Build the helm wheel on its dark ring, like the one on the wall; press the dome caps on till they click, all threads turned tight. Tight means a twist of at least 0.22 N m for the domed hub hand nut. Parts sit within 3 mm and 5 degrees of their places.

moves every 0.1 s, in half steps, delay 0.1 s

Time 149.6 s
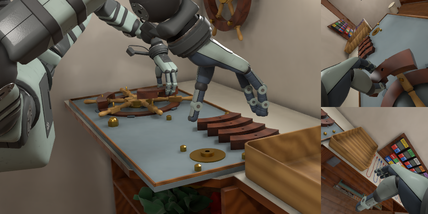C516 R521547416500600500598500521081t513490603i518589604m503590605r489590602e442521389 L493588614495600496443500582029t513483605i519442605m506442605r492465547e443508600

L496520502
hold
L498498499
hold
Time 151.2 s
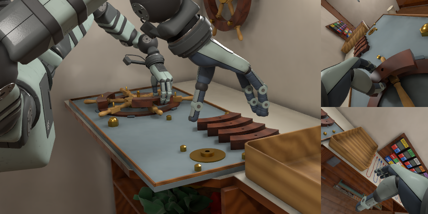C516 R521547416500600500598500521081t513490603i518589604m503590605r489590602e442521389 L492595616494600494445502583029t513483605i519442605m506442605r492465547e445513604

L494502498
L493502496503500497500
L494506498504500493500
L496508499504500493500
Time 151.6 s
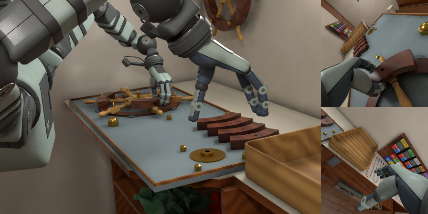C516 R521547416500600500598500521081t513490603i518589604m503590605r489590602e442521389 L491596615497600495445502583029t513483605i519442605m506442605r492465547e445512603

L497510500502500494500
L500510500
L498510499
L498510499
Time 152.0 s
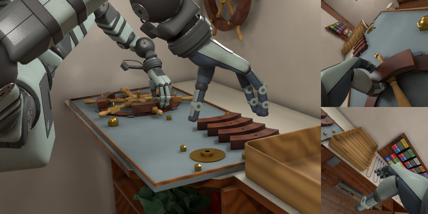C516 R521547416500600500598500521081t513490603i518589604m503590605r489590602e442521389 L491598616499600496445503583029t513483605i519442605m506442605r492465547e446513603

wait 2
L497502500t501484496i500507498m499510496r500499500
L497504500t500494499i500503499m500504499
L497502500t500501500i500499500m500499500r500501500
Lr500501500
L497500500i500499500m500499500
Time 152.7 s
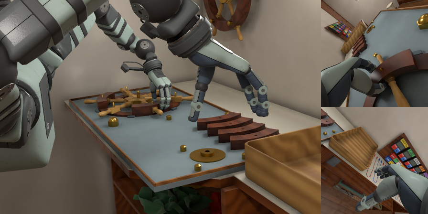C516 R521548416500600500598500521081t513490603i518589604m503590605r489590602e442521389 L491599615499600496445503583031t513485605i520441605m506441605r492464547e447513603

L497496500t500501500i500499500m500499500
L498484499t500502500i500497500m500497500
L501470496501500498500t500506500i500493500m500492500r500500502
L514456480t500505500i500493500m500493500r500501504
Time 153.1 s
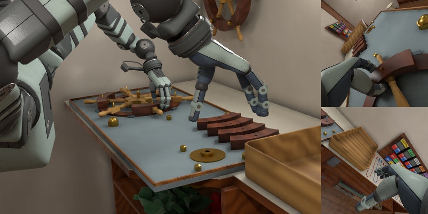C516 R521547416500600500598500521081t513490603i518589604m503590605r489590602e442521389 L491597615499600496445503583035t513486605i520439605m506439605r492465547e446512602

L529450459t500502500r500502505
L551464433t500499500r500501505
L567486413r500500505
L572498404501498498500
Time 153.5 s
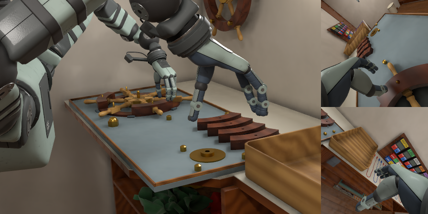C516 R521547416500600500598500521081t513490603i518589604m503590605r489590602e442521389 L499589605500600497445503583044t513489605i520433605m506433606r492466552e449507594

L574500403t500499500
L574500403
L572500404
L572500404501500498500
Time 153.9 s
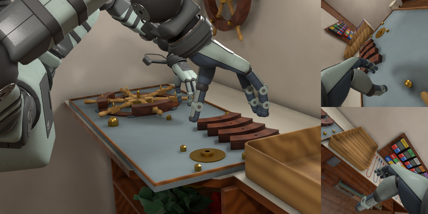C516 R521548416500600500598500521081t513490603i518589604m503590605r489590602e442521389 L515590585500600497444502583044t513489605i520433605m506432606r492466555e457507582

L574500405
L574500405
L574500405500498500500
L572500404
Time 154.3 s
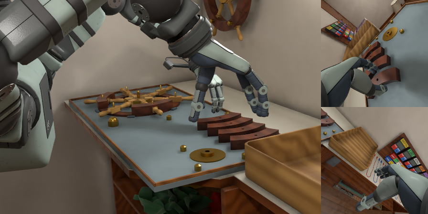C516 R521548415500600500598500521081t513490603i518589604m503590605r489590602e441521389 L532590565500600498444501583043t513489605i520433605m506432606r492466555e464512573

L571498406501498498500
L571498406
L573500407501500498500
L566504415
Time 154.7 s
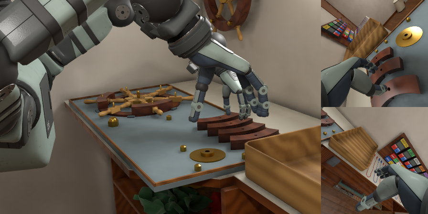C516 R521548415500600500598500521081t513490603i518589604m503590605r489590602e441521389 L547590545500600500443500582043t513489605i520433605m506432606r492466555e473522565

L555506428
L536512454
L516518477
L504514493
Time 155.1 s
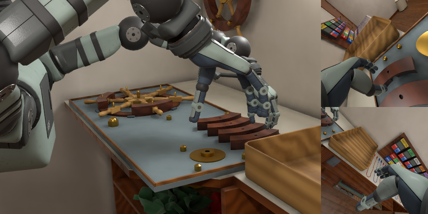C516 R521548415500600500598500521081t513490603i518589604m503590605r489590602e441521389 L558592532499600500443500583043t513489605i520433605m506432606r492466555e478536561

hold
hold
hold
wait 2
L493498505
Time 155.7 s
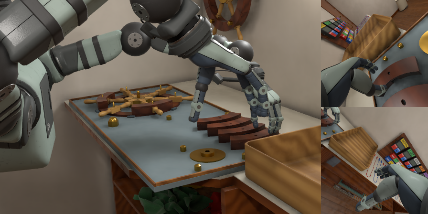C516 R521548415500600500598500521081t513490603i518589604m503590605r489590602e441521389 L559594531500600500444500583043t513489605i520433605m506432606r492466555e478536561

hold
hold
hold
L497504500501498498500
L497512500
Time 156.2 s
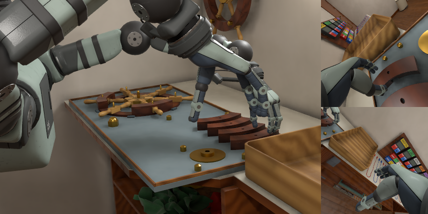C516 R521548415500600500598500521081t513490603i518589604m503590605r489590602e441521389 L559594531500600500443500582043t513489605i520433605m506432606r492466555e478536561

L496518502
L496524502
L496522502
L496516502
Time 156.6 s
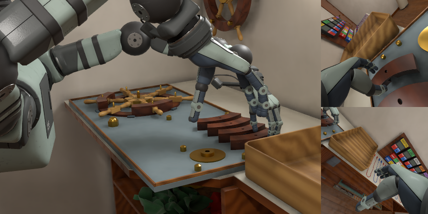C516 R521548415500600500598500521081t513490603i518589604m503590605r489590602e441521389 L559598531501600501443500582043t513489605i520433605m506432606r492466555e478537561

L496508502
hold
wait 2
Lt500496500i500504500m499504500
Lt500495500i500505500m499506500
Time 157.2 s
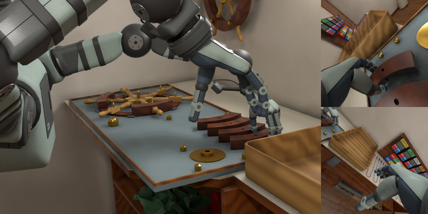C516 R521548415500600500598500521081t513490603i518589604m503590605r489590602e441521389 L559600531500600501443500582043t513489605i520433605m506433606r492466555e479537561

Li500505500
Lt500495500i500505500m500505500
Lt500496500i500505500m500505500
Lt500499500i500505500m500506500
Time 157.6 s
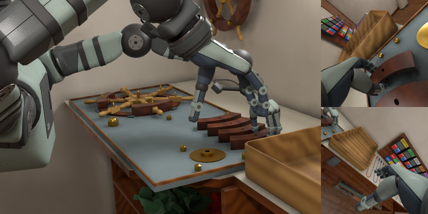C516 R521548415500600500598500521081t513490603i518589604m503590605r489590602e441521389 L559600531500600501443500582032t513484605i520439605m505439606r492466555e479537561

Li500501500m500501500
Lt500491498i500503499m500503498r500500499
Lt501482496i499506498m500506497r500500497
Lt501477494i499509498m500509496
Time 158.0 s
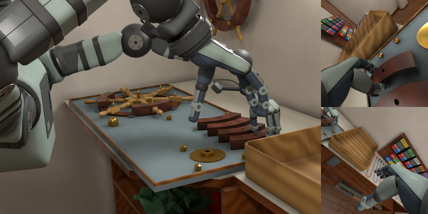C516 R521548415500600500598500521081t513490603i518589604m503590605r489590602e441521389 L559600531500600501443500582031t513483605i520441605m505440605r492466555e479537561

L496496502t501479495i499509498
L496492502i499510498m500510497r500500498
L496484502r500500498
L496472502r500500498
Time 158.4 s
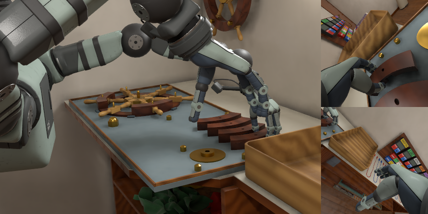C516 R521548415500600500598500521081t513490603i518589604m503590605r489590602e441521389 L559599531500600501443500582029t513482604i520441605m505440605r492466552e478537561

L493450505500498500500
L488422511500494500500r500500498
L477422525500482500500
L459448549500468500500
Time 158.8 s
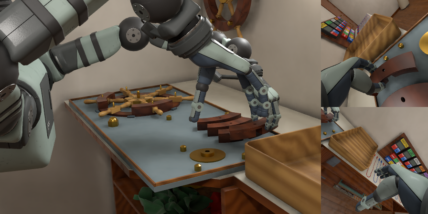C516 R521548415500600500598500521081t513490603i518589604m503590605r489590602e441521389 L558587533501600501440500580029t513482605i520441605m506440605r492466550e475526561

L446472567500458500500t502480494r500499498e445400475
L435486584501448498500
L426496595501440498500
L420500605501434498500
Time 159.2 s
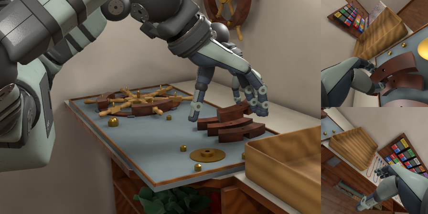C516 R521548415500600500598500521081t513490603i518589604m503590605r489590602e441521389 L546582547501600501417501556029t513482604i520441605m506440605r492465547e461505555

L419500607500434500500r500499499
L420502605500434500500
L420502605498432499500
L418500604498432499500
